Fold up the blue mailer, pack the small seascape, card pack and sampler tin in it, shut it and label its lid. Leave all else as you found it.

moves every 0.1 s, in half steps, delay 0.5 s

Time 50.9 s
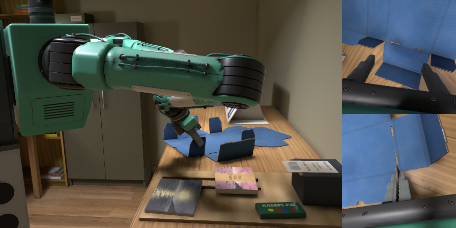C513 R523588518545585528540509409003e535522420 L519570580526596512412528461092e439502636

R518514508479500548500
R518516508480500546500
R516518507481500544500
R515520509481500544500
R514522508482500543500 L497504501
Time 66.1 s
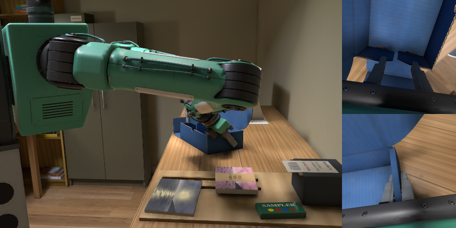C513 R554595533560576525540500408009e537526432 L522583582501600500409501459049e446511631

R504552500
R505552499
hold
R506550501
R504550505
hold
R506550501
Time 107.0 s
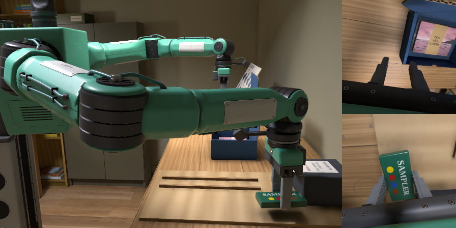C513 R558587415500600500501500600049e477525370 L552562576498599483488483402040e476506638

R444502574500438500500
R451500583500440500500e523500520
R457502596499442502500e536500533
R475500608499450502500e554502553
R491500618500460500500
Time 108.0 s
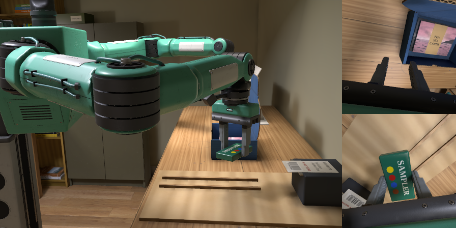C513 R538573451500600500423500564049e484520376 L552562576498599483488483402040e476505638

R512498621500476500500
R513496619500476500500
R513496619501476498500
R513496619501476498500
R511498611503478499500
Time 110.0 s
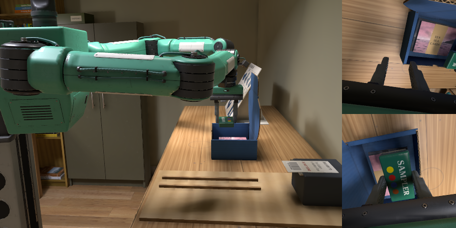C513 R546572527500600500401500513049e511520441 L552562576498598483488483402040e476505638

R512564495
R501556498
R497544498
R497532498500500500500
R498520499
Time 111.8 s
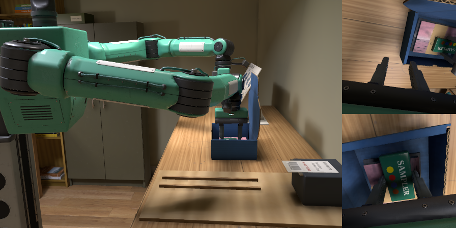C513 R551593527500600500401500512049e510530443 L552562576498598483488483402040e476505638

R484420495 L503484499496544491504
R481410489503500499500 L502480501497550489500
R484416476505500499497 L503480499498552487503
R489428461510500499500 L504482500497550489500e506498494
R492438447512500500500 L504482500497550489500e506496494
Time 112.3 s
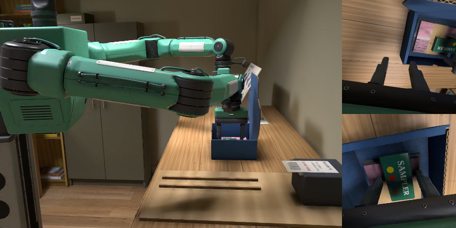C513 R550592527500600500401500512066e510530443 L552562576498598483485483403040e476506638

R493444438514500499500 L503480499497552489500e506500494
R494448436514500499496 L503482499497550489504e506504494
R496450437514500499500 L504482500495550488500e506500494
R496448440514500499500 L504482500495550488500
R496450440513500498500 L506480501495550488500
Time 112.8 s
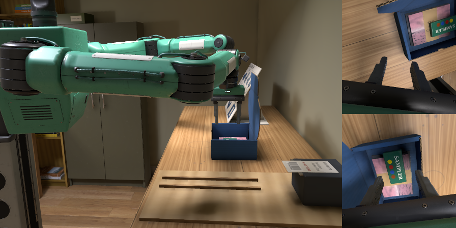C513 R547571522501600504401501512063e510520433 L554558577499598480442483420046e476506639

R505454445513500498500 L509480501495550488505
R522460459510500499500 L512480500495550488500
R538470476 L518482497493548489500
R545480492 L531482495490544489500
R547486503498500499500 L544482493488536493504
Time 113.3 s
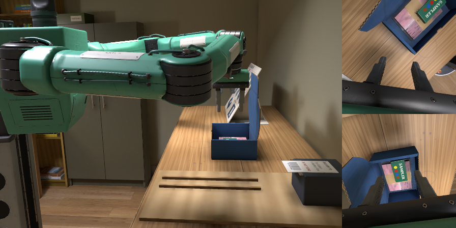C513 R546555504503598519401500512059e504517408 L555552578499597476408490462050e476506638

R546488504 L554482488486518496500e539496451
R545488503498500499500 L559484484485506498500
R545488503497500498500 L559484484487500499500
R538490502 L548490486488500500500
R518494501 L525494494
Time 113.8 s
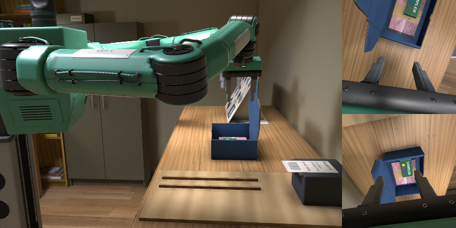C513 R554547496503597524401500512059e504515406 L561548577498595470400499503055e479507635

R502496501500500500500
R496496500
hold
hold
R502534504500500500492 L497528482501500503492
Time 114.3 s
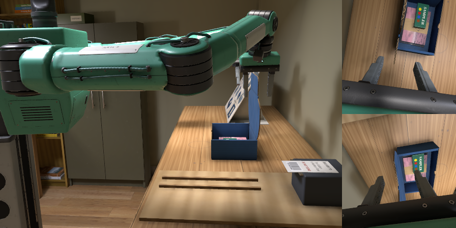C513 R567544497504597522401501512059e507512415 L577545574495590458401501513059e490507621

R506566510501502503477 L494556466501500503477
R507568511 L495562465501502503500
R504552509 L495548474e508518486
R497526505500500500500 L493524484e503508490
R495506501
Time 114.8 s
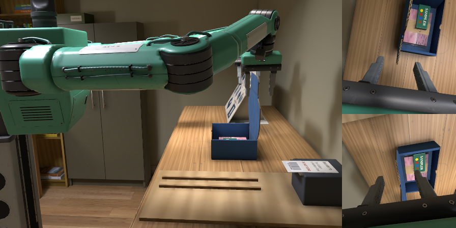C513 R567544497504597522401501512059e507512415 L577544574496591458401501512059e490507621

L496496500
R498498499500500500464 L497496501500500500464
L498498499
hold
hold
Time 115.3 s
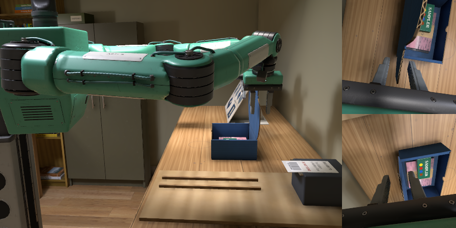C513 R569559500502597522401499513036e507518417 L577558567494591458401499513036e491513619

hold
hold
hold
hold
L497496498
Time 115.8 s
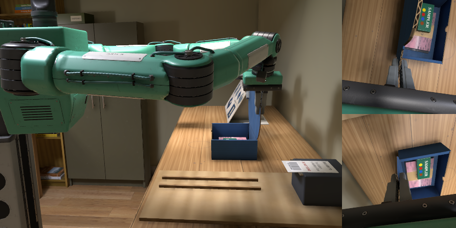C513 R569559500502597522401499513002e507519417 L577558567494591458401499513002e491513619

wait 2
R491496499500526500500 L490496497500474500500
R485494502500550500500 L483496497500450500500
R481494505500558500500 L478496498498442499500
R483494506500560500500 L479498497500442500500
R486496508500560500500 L482500494500442500500e478492533
R488498509502558501500 L485500494500442500500e480486525
R487498511502558501500 L485500491500442500500e484484519
R487496511501558503500 L486500489500442500500
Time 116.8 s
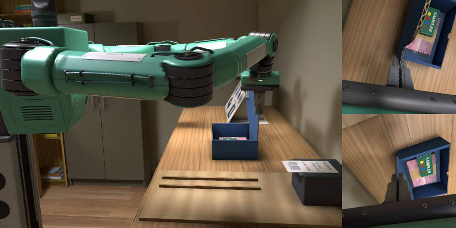C513 R567559500506597521405499531002e507518415 L575557567502591458400499494002e488513625

R488496512501558503500 L487498487500442500500
R490498513502558501500 L488498488500442500500
R492498514502558501500 L489500487500442500500
R494498515502558501500 L490500485498442499500e510484487
R491498515501558498500 L488502486498444496500
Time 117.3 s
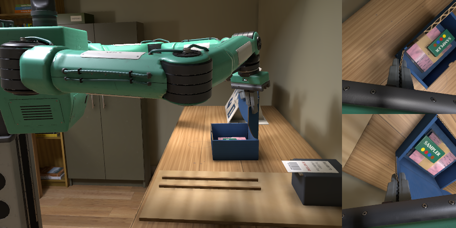C513 R564559502518597515436500577002e507517415 L571557566524591466418500442002e479510635

R488500516502556492500 L485502486496446491500
R480504514501546482500 L478508489493454480500
R474510512500534472500 L472514493492464470500
R466518510497522461500 L464522497491478460500
R460524509495510453500 L461528503491492453500
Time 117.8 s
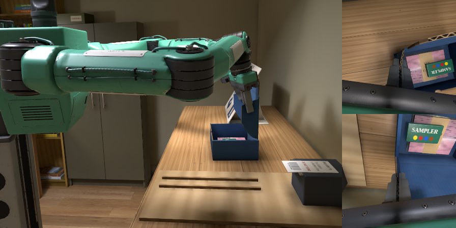C513 R562559506524597501493500600002e509516423 L568557563540590486467500405002e480505635

R461530507492502451500 L463536504489498452500
R464536506490500450500 L466540503490500450500e462568533
R466540506490500450500e505502526 L468544502492502451500e465572523
R472540504490500454500e507482539 L474542501493502456500e482544510
R485524502493500473500e507484532 L482528499495502474500e482548508
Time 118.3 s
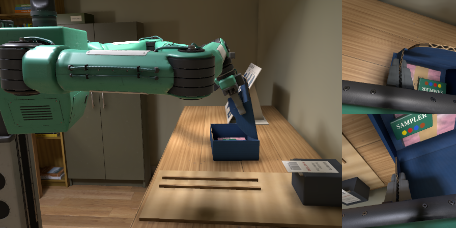C513 R557561509545589491526496596002e509517424 L562559561564577498500498400002e476508639

Re502494515 Le485540505
R499500497497500501500
L496504495
hold
R500500500497500501518
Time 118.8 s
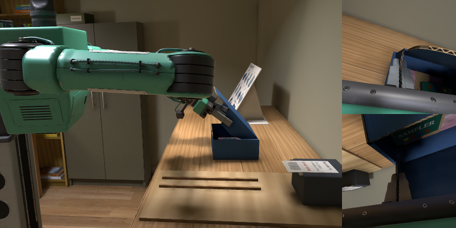C513 R547570511582556486524489597002e510517428 L553568562593537495498491400002e467524647

hold
hold
hold
R494496499
R467478504e503456518 Le501500498
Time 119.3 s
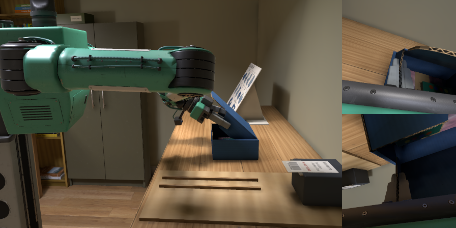C513 R546571511584553486523489597002e510516430 L553569562594533495498491400002e465529647

R441460502500500500518e502410532
R442464465e494400499
R461480425496496500522e486428450
R488492430483472501500e479448425
R507498460469448500507e476450430
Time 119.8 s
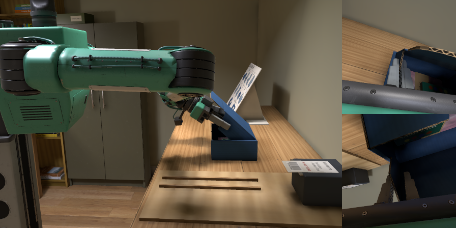C513 R546571511584553486523490597021e510516430 L552569562594533494497490400002e465529647

R515502486463438499500e475450448
R518502501462438501507e474450457
R518502508462438501500e475452460
R518504508462436501506e475470455
R516504507462436501500e477506440
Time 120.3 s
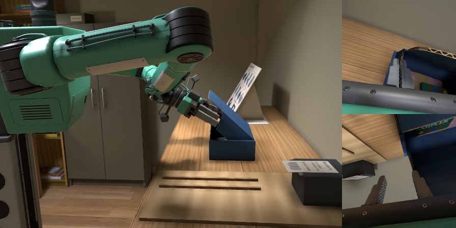C513 R536564501585552491513495599050e508496424 L552569562594534494497490401002e464529648

R515506506462436501507e479530429
R516508505463436499500e479530437
R516506505463436499507e483518455
R513506505462436501500e488502477
R511508509462436501507e495474504
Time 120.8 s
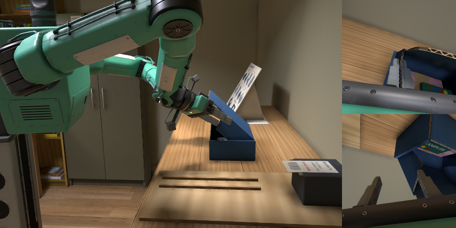C513 R541566501580555523456530584070e501483411 L552569562594534493497490401002e464529648

R511512513463436499500e503448539
R512516519466440498500e508422577
R512522530479460499500e517462569
R510528541494484499500e528534535
R504536525498496499500e526566504
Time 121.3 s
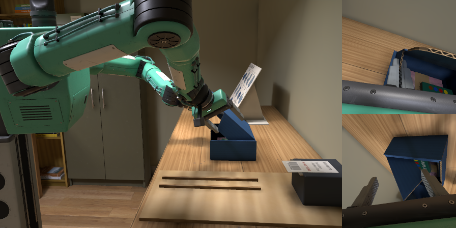C513 R545568503558568544419551529085e496487398 L552569562594534494497490401002e465529648

R500530507e516554496
R499526497500500500500
R499524497500500500503
hold
hold
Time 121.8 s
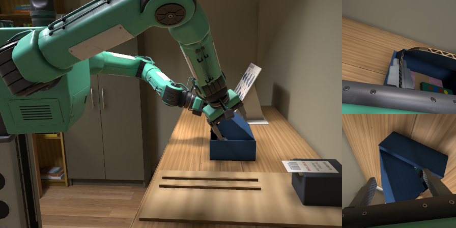C513 R549575511539579548417553481091e500483410 L552570562594534494497490401002e464529648

hold
hold
L500502500499500502518
hold
hold
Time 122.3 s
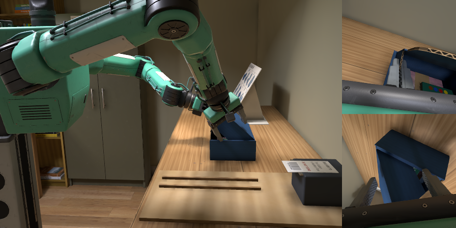C513 R549576511537579549417552481089e501484409 L552570562594534494497490401002e465529647

hold
L484492500
L450480503
L426464503507508500500e465476531
L426452496519526500500
L442448489529540499505
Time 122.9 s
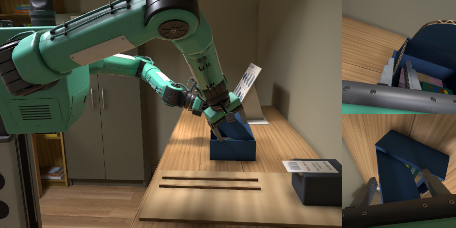C513 R549576511537579549416551481089e500484409 L552570562594534494497490401020e464529648

L458450484534550497500
L467452481539554497507
Re505522499 L472454476541554497500e465432519
L477458468544550493500e487432506
L487466455547546488500e519432488
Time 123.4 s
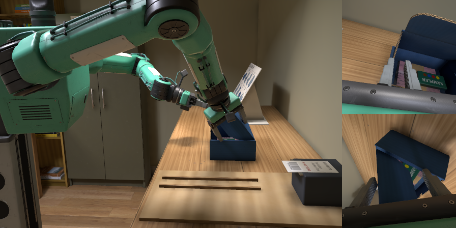C513 R549576511537579549416551481090e500484409 L539563562593535487488496401020e457524654

L497474442551542484505
L505482433553538481500
L507488430553534478500
L507486430553534478500e569422431
L507484430553534478504e563412421
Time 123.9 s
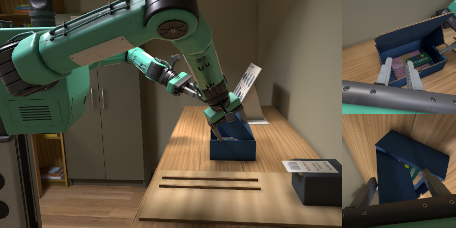C513 R549576511537579549417552481090e500484409 L529550554579543457442535427027e448504659

L509484431553534478500e557410413
L507488446543526482500e542426422
L502494473522514490500
L500498496
hold
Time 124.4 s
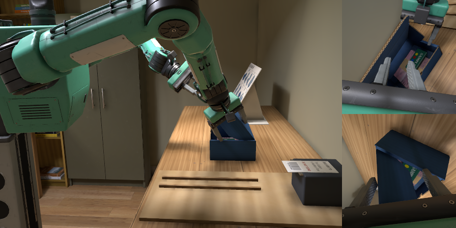C513 R549576511537579549416551481090e501484409 L530545538573551454434570473032e463488647

hold
hold
hold
L503502499
hold
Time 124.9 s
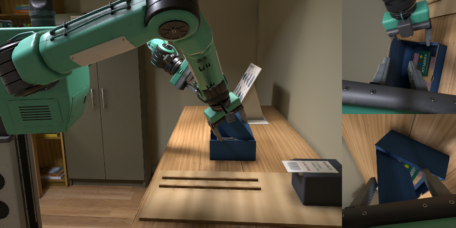C513 R549576511537579549416551481090e500484409 L532543526571555456442581508036e472474632

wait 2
L518504490501500517495
L537508480504498533490
L547508476505498538500e515436428
L545512475505500538473e522464439
L535516481504500525500e523490458
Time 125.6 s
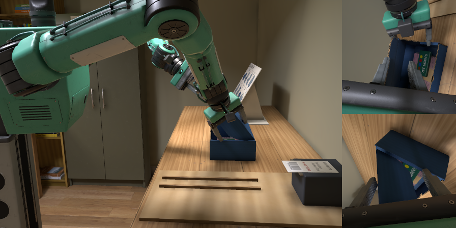C513 R549576511537579549416551481090e500484409 L532543527571555456442581508036e472474632

hold
R500522504 L512522491
L504518493498502499500
L496518495497502486500e515546523
L489518496496502472500e521588547
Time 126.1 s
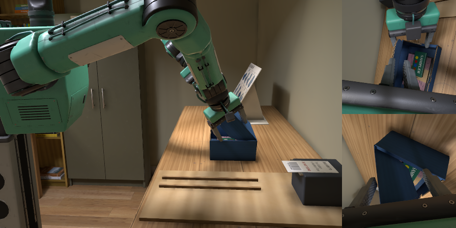C513 R549576510538579548417552481089e501484409 L539542523556572459424564509006e474461621

L488518497494502464500e523622560
L490524497493502456500e524652558
L491528495492502451500e519656542
L493528496490500446500e512642526
L492518498490500438500
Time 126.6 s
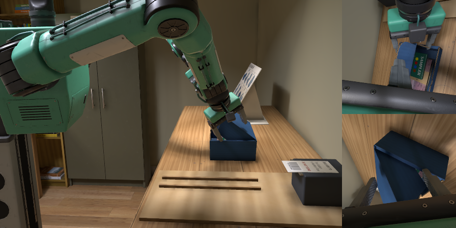C513 R549576510537579548416551480090e500484410 L542544522556572459424565509000e476465620

L491516499488500437500
L493518500488500437500e493622503
L495512501493500456500
L497502501499500490500
L503490499503500523500
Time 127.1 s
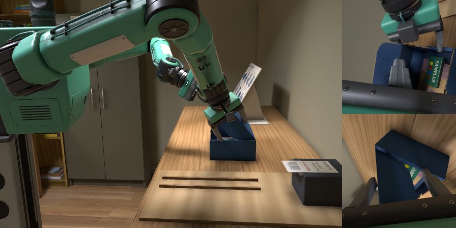C513 R549576511537579549416551480090e500484409 L540549522581539456459591505000e481501633

Re507524500 L504484498505500547500e505416503
L503482499507500558500e505386496
L502480501510502562516
L500484500506500548500
L498492499503500523506
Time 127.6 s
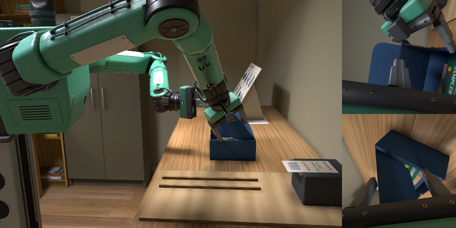C513 R549576511537579549416551480090e500484409 L539553522589504455496600501000e480521634

L481492512
L455476529
L456472527
L478486513
hold
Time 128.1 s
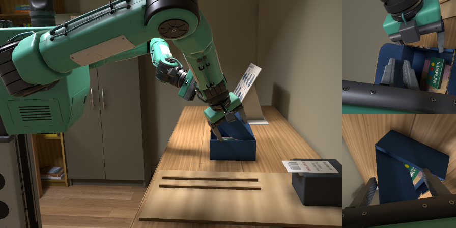C513 R549576511537579549417551481090e500484410 L539548522578544456453588505016e480497633

hold
L503500499501500503508
L513494501504500521500
L523486500508498542508
L528480500507498551500e492390458
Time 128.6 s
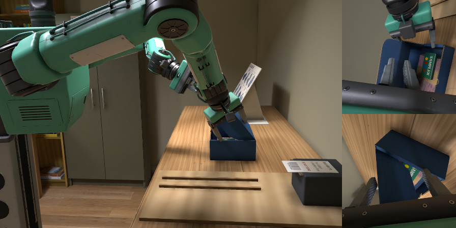C513 R549576511537579549417552480090e500484409 L532543526577546456451587506018e474493638

L526478499505500550508e497422461
L526476499505498550500e512476472
L525476501507498551508e526506471
L523476500508500553500
L520478498505502550500
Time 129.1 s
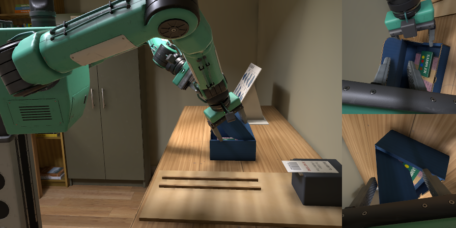C513 R549576511537579549416551480090e500484409 L535542526569559458438578508034e474484635

L511486497504502533500
hold
L497498501
hold
hold
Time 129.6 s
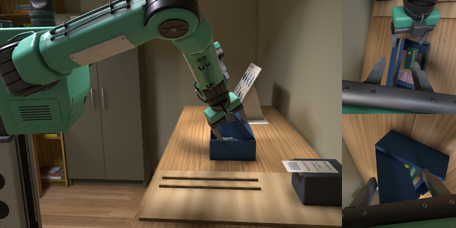C513 R549576511537579549416551481090e500484409 L543535526533587462409540511050e478475626

hold
L500502500
L499502502
hold
hold
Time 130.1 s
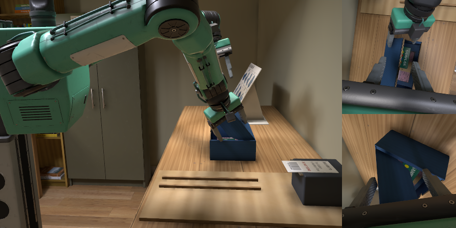C513 R549576511537579549416551481090e500484409 L544533526520591464404526512050e481476622

hold
L505518491499500502492
L509538485499500502484e516512484
L511544481
L508538482498500499466
L504526489
hold
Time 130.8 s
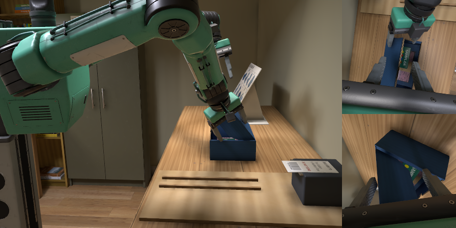C513 R549576511537579549416551481090e500484409 L544535525520591463404526512043e482477622

hold
L503504499499498495500
L495508501497498473500
L486512503495498450500
L484514504493498445500e468470527
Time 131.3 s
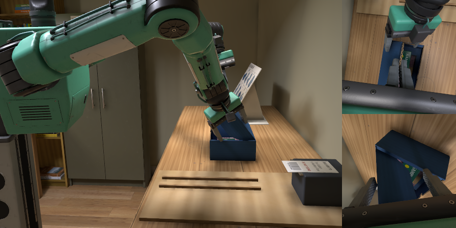C513 R549575511537579549416551481091e500484409 L546543522519591463404525512002e485480619

L486514503494498448500e479486520
L488516500494500452500e494536529
L491516499492500451500e507600544
L492516498491500448500e510646550
L494518499490502446500e503656541
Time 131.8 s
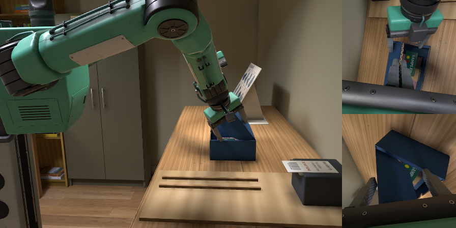C513 R549576511538579549416552481090e501484410 L543544522541582460413548511002e481478623

L497518498490502443500e497642524
Re505522499 L499520497489502440500e492630514
L502522497489502440500e489620507
L504522498491502441500e486614496
L505520496491500448500e487596495
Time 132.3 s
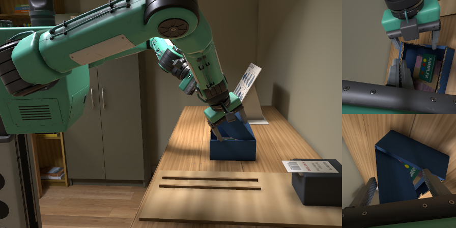C513 R549576511537579549416551481090e501484410 L539548523574552457446584507002e479493633

L505510496496500479500
L508498495502500515500
L512488495505500543500
L511484497507500555500e517402499
L511482497508500561500e517382494
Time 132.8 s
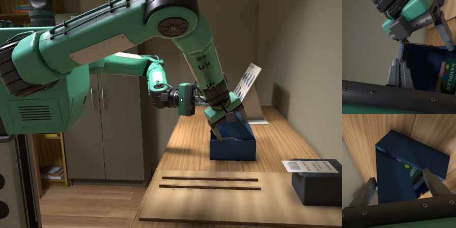C513 R549575511537579549416551481091e500483410 L538553523589496455504600499002e475533637

Re507526497 L508484498506500557514e510388492
L507492497503500534500
L504494498500500512500
hold
L494494506
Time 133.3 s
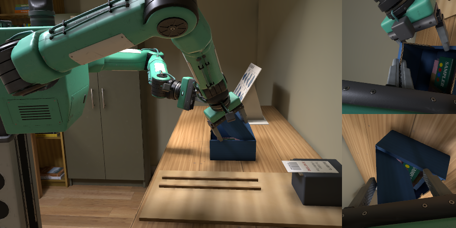C513 R549575511538579549416552481092e501483410 L538550523584531455467594504002e478513637

L471482518
L450470529
L462478521500500500503
hold
hold
